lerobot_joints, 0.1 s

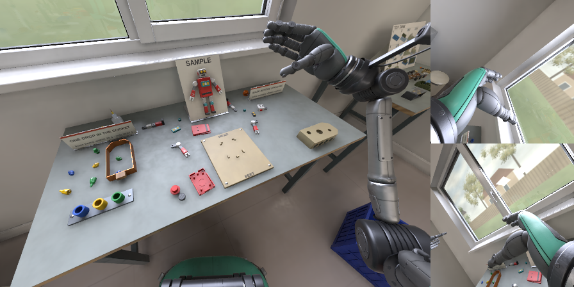R joints 36 29 6 110 109 -57 22, 524 -150 361, -10 99 -4, 90 11 43, 96, tips 15 -12 123, 21 106 124, 4 106 125, -13 107 122, -28 104 102. L joints 34 145 15 137 -113 104 11, 396 397 528, 85 53 -2, 53 -85 -4, 96, tips 15 12 123, 21 -106 124, 4 -106 125, -13 -107 122, -28 -104 102. Torso joints 168. Base. Head -2 36. Camera 183 -3 456, 66 -3 -75, -4 -100 1
{"right_j1.pos": 35.8, "right_j2.pos": 28.7, "right_j3.pos": 6.3, "right_j4.pos": 109.9, "right_j5.pos": 108.7, "right_j6.pos": -56.6, "right_j7.pos": 21.5, "right_grip.pos": 100, "right_thumb_x.pos": 15.0, "right_thumb_y.pos": -12.0, "right_thumb_z.pos": 123.1, "right_index_x.pos": 21.1, "right_index_y.pos": 105.6, "right_index_z.pos": 124.2, "right_middle_x.pos": 4.0, "right_middle_y.pos": 106.3, "right_middle_z.pos": 125.3, "right_ring_x.pos": -12.5, "right_ring_y.pos": 106.7, "right_ring_z.pos": 121.6, "right_little_x.pos": -28.1, "right_little_y.pos": 104.4, "right_little_z.pos": 102.2, "left_j1.pos": 33.9, "left_j2.pos": 145.2, "left_j3.pos": 14.7, "left_j4.pos": 137.3, "left_j5.pos": -112.8, "left_j6.pos": 104.1, "left_j7.pos": 11.4, "left_grip.pos": 100, "left_thumb_x.pos": 15.1, "left_thumb_y.pos": 12.0, "left_thumb_z.pos": 123.1, "left_index_x.pos": 21.1, "left_index_y.pos": -105.7, "left_index_z.pos": 124.2, "left_middle_x.pos": 4.0, "left_middle_y.pos": -106.2, "left_middle_z.pos": 125.3, "left_ring_x.pos": -12.5, "left_ring_y.pos": -106.9, "left_ring_z.pos": 121.6, "left_little_x.pos": -28.1, "left_little_y.pos": -104.4, "left_little_z.pos": 102.2, "t1.pos": 167.8, "forward.pos": 0.0, "left.pos": 0.0, "turn_left.pos": 0.0, "pan.pos": -2.3, "tilt.pos": 36.0}

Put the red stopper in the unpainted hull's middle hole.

{"right_j1.pos": 36.0, "right_j2.pos": 28.6, "right_j3.pos": 6.3, "right_j4.pos": 109.7, "right_j5.pos": 108.8, "right_j6.pos": -56.7, "right_j7.pos": 21.4, "right_grip.pos": 100, "right_thumb_x.pos": 14.9, "right_thumb_y.pos": -12.0, "right_thumb_z.pos": 123.1, "right_index_x.pos": 21.1, "right_index_y.pos": 105.6, "right_index_z.pos": 124.3, "right_middle_x.pos": 3.9, "right_middle_y.pos": 106.3, "right_middle_z.pos": 125.3, "right_ring_x.pos": -12.6, "right_ring_y.pos": 106.7, "right_ring_z.pos": 121.6, "right_little_x.pos": -28.1, "right_little_y.pos": 104.3, "right_little_z.pos": 102.2, "left_j1.pos": 33.6, "left_j2.pos": 145.3, "left_j3.pos": 14.8, "left_j4.pos": 137.1, "left_j5.pos": -112.7, "left_j6.pos": 104.1, "left_j7.pos": 11.4, "left_grip.pos": 100, "left_thumb_x.pos": 15.1, "left_thumb_y.pos": 12.0, "left_thumb_z.pos": 123.1, "left_index_x.pos": 21.1, "left_index_y.pos": -105.7, "left_index_z.pos": 124.2, "left_middle_x.pos": 4.0, "left_middle_y.pos": -106.2, "left_middle_z.pos": 125.3, "left_ring_x.pos": -12.5, "left_ring_y.pos": -106.9, "left_ring_z.pos": 121.6, "left_little_x.pos": -28.1, "left_little_y.pos": -104.4, "left_little_z.pos": 102.2, "t1.pos": 167.8, "forward.pos": -15.6, "left.pos": 39.0, "turn_left.pos": -2.8, "pan.pos": -2.3, "tilt.pos": 36.0}
